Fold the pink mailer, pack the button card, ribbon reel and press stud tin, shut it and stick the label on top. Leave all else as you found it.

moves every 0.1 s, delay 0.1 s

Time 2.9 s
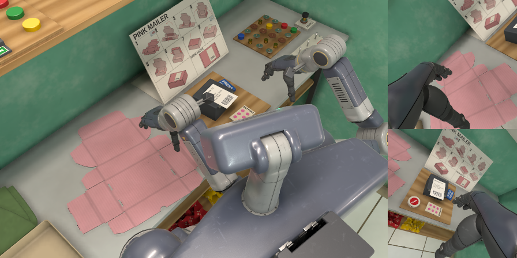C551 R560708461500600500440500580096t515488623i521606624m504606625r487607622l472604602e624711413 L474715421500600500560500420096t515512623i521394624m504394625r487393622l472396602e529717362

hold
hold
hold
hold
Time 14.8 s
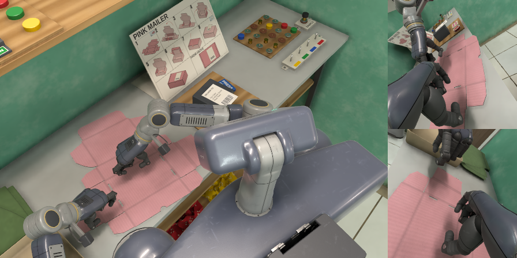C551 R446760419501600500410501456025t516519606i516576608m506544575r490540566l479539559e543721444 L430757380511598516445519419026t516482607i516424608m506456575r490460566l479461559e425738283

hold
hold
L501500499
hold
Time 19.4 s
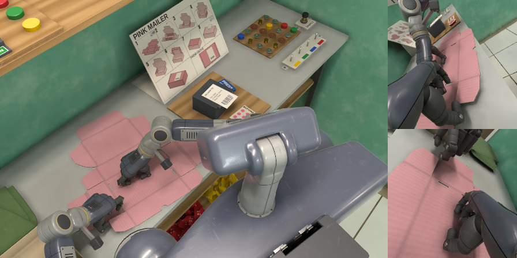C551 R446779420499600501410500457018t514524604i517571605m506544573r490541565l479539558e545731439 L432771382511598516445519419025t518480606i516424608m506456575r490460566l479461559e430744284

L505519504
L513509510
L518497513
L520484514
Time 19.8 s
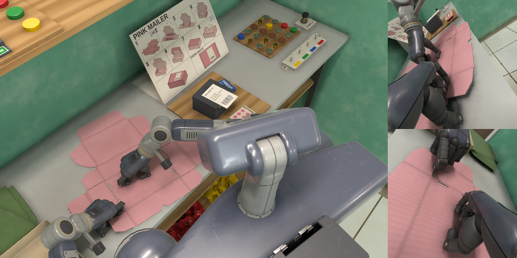C551 R446779420499600501410500457018t515524604i517571605m506544573r490541565l479539558e545731439 L433778383511598516445519419025t515481606i516424608m506456575r490460566l479461559e433746285

L520474515502500499500
L522472516506500496500
L527480519507500495500e502505509
L530492522505500497500e502506512
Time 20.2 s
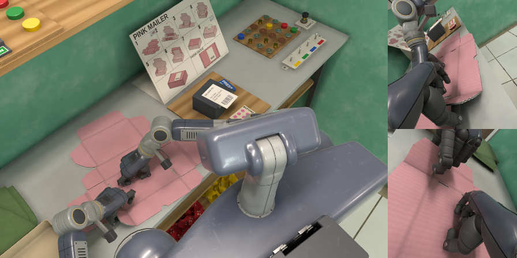C551 R446779420500600501410500457018t515524604i517571605m506544573r490541565l479539558e545731439 L442769390513597519445524420026t516482607i516424608m506456575r490460566l479461559e431747289

L530505522501500500500e500507516
L525518519495500503500t501500499e495504520
L519522514493500504500e493502519
Re503503499 L510518508495500504500
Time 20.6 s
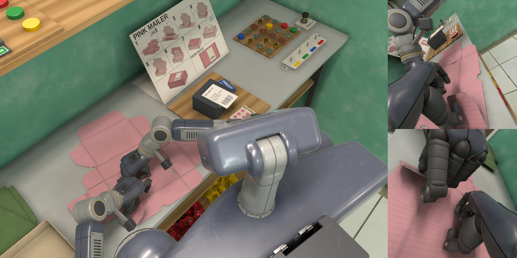C551 R446779420499600501410500457018t515524604i517571605m506544573r490541565l479539558e545731439 L455770399514597520445524420026t516482607i516424608m506456575r490460566l479461559e430749296

L501502501497500503500
L491477495
L480463490
L469465487
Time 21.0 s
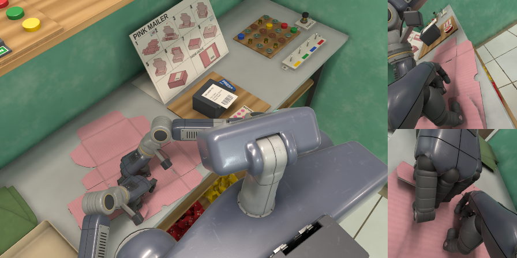C551 R446779420499600501410500457018t515524604i517571605m506544573r490541565l479539558e545730439 L455770400510598515444517419026t517482606i516424608m506456575r490460566l479461559e427747300

L461475492
L456488505
L455498518e483485514
L456505526e483486520
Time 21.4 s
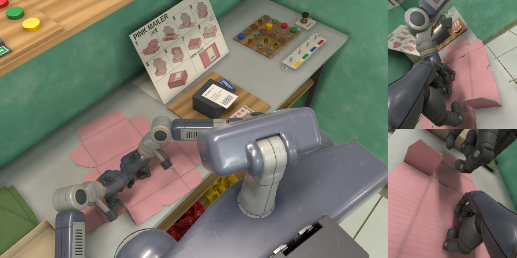C551 R446779420499600501410500457018t515524604i517571605m506544573r490541565l479539558e545730439 L439759397510598515444518419026t517482606i516424608m506456575r490460566l479461559e420741299

L458508529500499500500e485488524
L459508530501499500500e488488527
L459509529501500500500e490488529
L459512528e491488531
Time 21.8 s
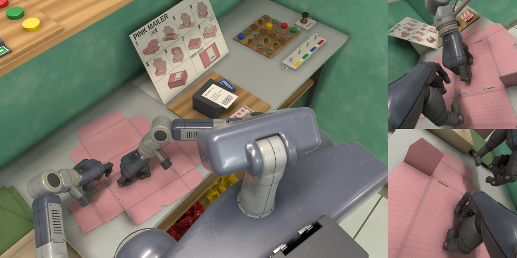C551 R446779420500600501410500456018t515524604i517571605m506544573r490541565l479539558e545730439 L420761409510598515445518419026t517482606i516424608m506456575r490460566l479461559e413734310

L463520525e495492530
L471532520501499500500e501498525
L481533512
L492519504
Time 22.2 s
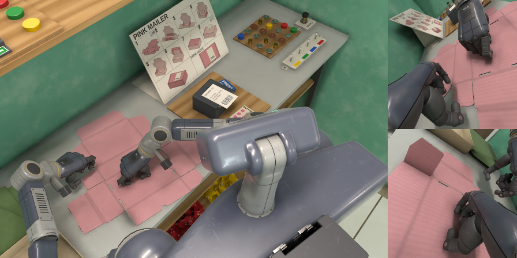C551 R446779420499600501410500456018t515524604i517571605m506544573r490541565l479539558e545730439 L404770420511598516445519419026t517482606i516424608m506456575r490460566l479461559e411731323

hold
hold
hold
hold
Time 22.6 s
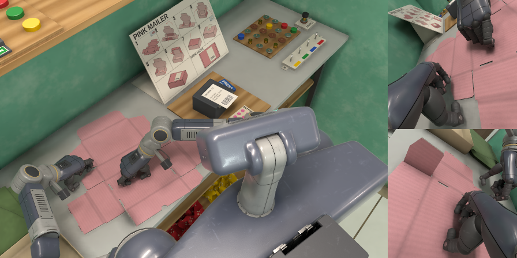C551 R446779420499600501410500457018t515524604i517571605m506544573r490541565l479539558e545730439 L402775421511598516445520419026t517482606i516424608m506456575r490460566l479461559e412732325

hold
L500501500
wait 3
L502508501
L504515501500499500500
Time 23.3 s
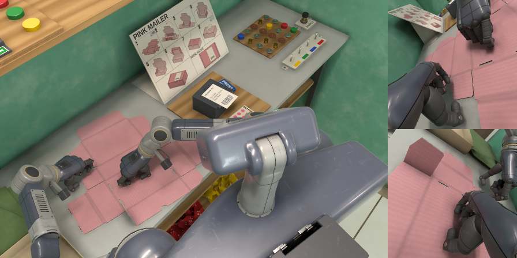C551 R446779420499600501410500456018t515524604i517571605m506544573r490541565l479539558e545730439 L402775421511598516445519419026t517482606i516424608m506456575r490460566l479461559e412732325

L505512502
L506506504499499500500
L507506505t500500501
L506505504
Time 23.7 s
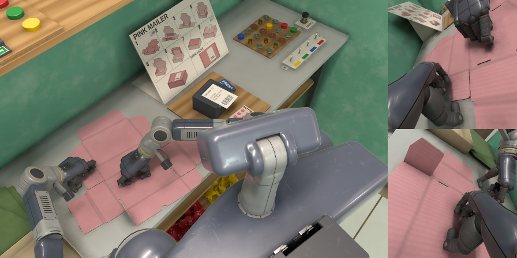C551 R446779420499600501410500457018t515524604i517571605m506544573r490541565l479539558e545730439 L404778422510598516446519418026t516481606i516424608m506456575r490460566l479461559e413733325

L504503502t501501501
L503500501
L503496502
L504491502
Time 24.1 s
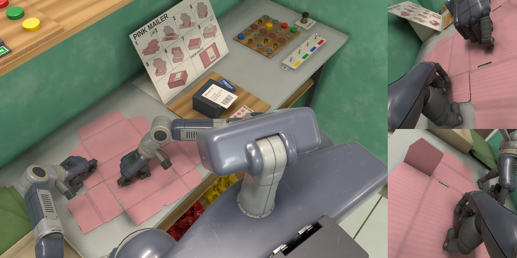C551 R446779420500600501410500457018t515524604i517571605m506544573r490541565l479539558e545730439 L404778422510598515446518418027t515482607i516424608m506456575r490460566l479461559e413733325

L505487503
L507485505
L511483507t502498499
L512483508e496493502
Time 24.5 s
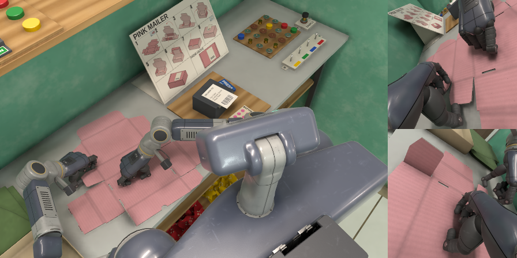C551 R446779420500600501410500457018t515524604i517571605m506544573r490541565l479539558e545730439 L405772423510598516446519418028t515484608i516424608m506456575r490460566l479461559e412732325

L504489502t503496499
L493499494t503496499
L486511490t501498500
L488520491t499501500
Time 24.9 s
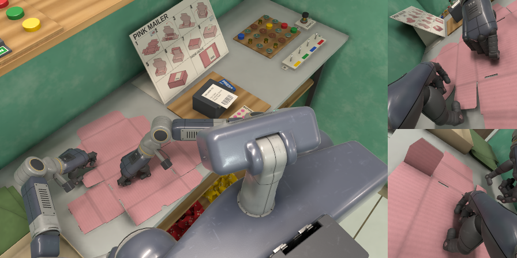C551 R446779420499600500410500457018t515524604i517571605m506544573r490541565l479539558e545730439 L405769423510598516446519418025t518480606i516424608m506456575r490460566l479461559e411730325

L494524496
L501523501
L510513508
L517502512e501500505
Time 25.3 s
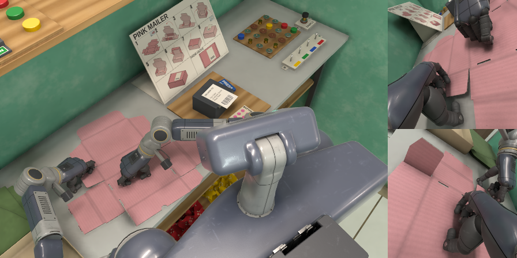C551 R446779420499600501410500457018t515524604i517571605m506544573r490541565l479539558e545730439 L403778421511598516446519418026t516481606i516424608m506456575r490460566l479461559e413734325

L520491514e498496505
L520478515501500499500e497494505
L521472516505500497500e499498504
L525475518507500495500e502503504
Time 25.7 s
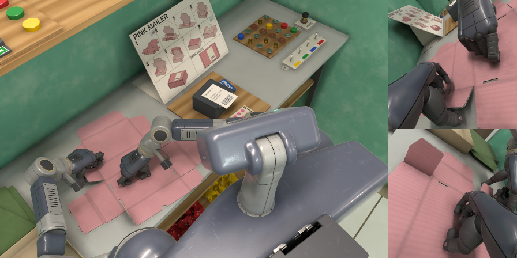C551 R446779420500600501410500456018t515524604i517571605m506544573r490541565l479539558e545730439 L411772428511598517446520418027t516482607i516424608m506456575r490460566l479461559e413732327

L529487521506500496500e505505508
L530500523
L527513520497500502500t500499500
L521521516493500505500
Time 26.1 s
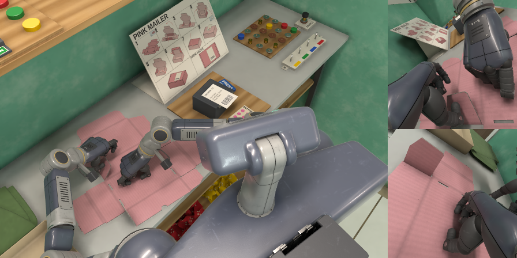C551 R446779420499600501410500457018t515524604i517571605m506544573r490541565l479539558e545730439 L424768437515596523447527420027t516482607i516424608m506456575r490460566l479461559e414734330

L513520510494500504500
L505512504496500503500
L495487495
L486464487e486484490
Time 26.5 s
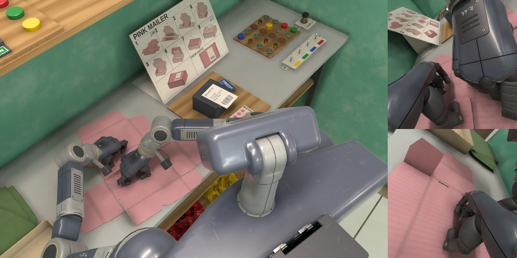C551 R446779420499600501410500456018t515524604i517571605m506544573r490541565l479539558e545730439 L428774440510598515446518418026t516481607i516424608m506456575r490460566l479461559e416733337

L477461476e484484481
L473471466e488492473
L474486458e494502465
L478498452e499508460
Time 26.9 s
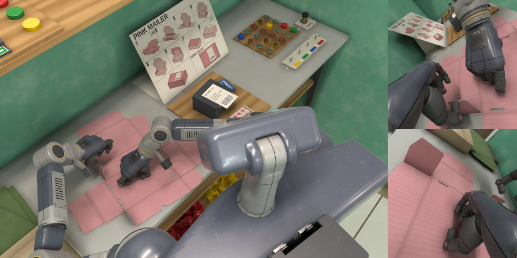C551 R446779420499600501410500457018t515524604i517571605m506544573r490541565l479539558e545730439 L418759428509598515446518418026t516481607i516424608m506456575r490460566l479461559e410728328

L482506449500500499500e505512457
L484511449e510514458
L484515450e513514461
L483519453e515513466
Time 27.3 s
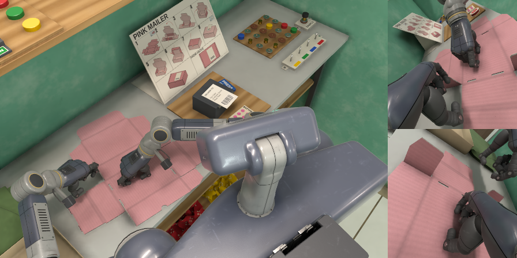C551 R446779420499600501410500457018t515524604i517571605m506544573r490541565l479539558e545730439 L410762405510598516446519418026t516481607i516424608m506456575r490460566l479461559e412733309

L480528462e514512476
L479535473e511510487
L486524486
L495508497500500500500
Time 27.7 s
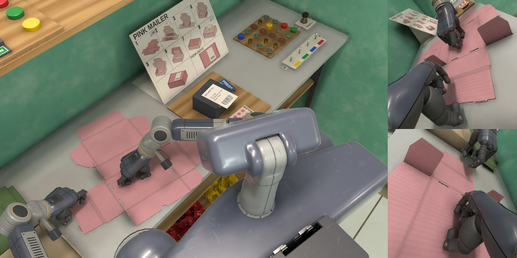C551 R446779420499600501410500457018t515524604i517571605m506544573r490541565l479539558e545730439 L402775389510598516446519418026t516481607i516424608m506456575r490460566l479461559e418738298

hold
hold
hold
hold
L502508501
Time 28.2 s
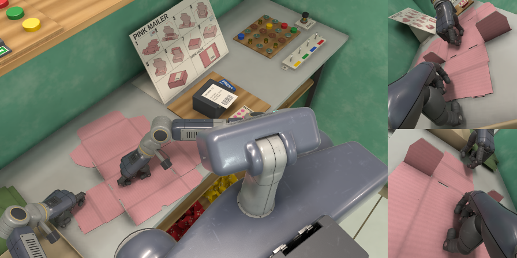C551 R446779420499600501410500457018t515524604i517571605m506544573r490541565l479539558e545730439 L401775389510598516446519418026t516481607i516424608m506456575r490460566l479461559e419739298

L503515502
L505511504
L507506505
L507506505t500501501
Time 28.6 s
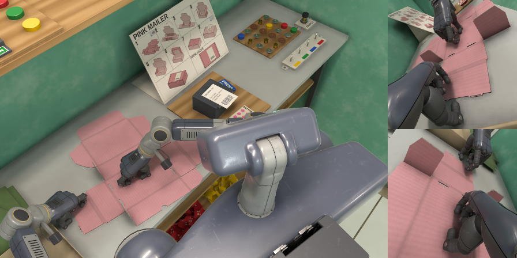C551 R446779420499600501410500457018t515524604i517571605m506544573r490541565l479539558e545730439 L402778390510598516446519418026t516481606i516424608m506456575r490460566l479461559e420740298

L505505504
L504503503t501501501
L503500502t502501501
L502496502
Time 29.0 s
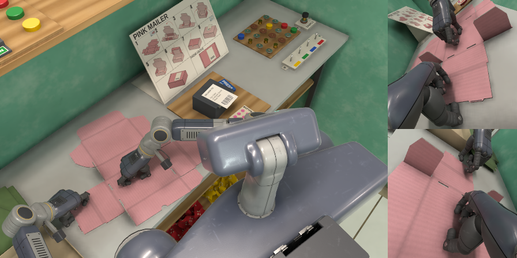C551 R446779420499600501410500457018t515524604i517571605m506544573r490541565l479539558e545730439 L403778391509598516446518418026t515481606i516424608m506456575r490460566l479461559e420741299

L503491502
L504487502
L506485503t502499499e495494499
L508484505t502498499
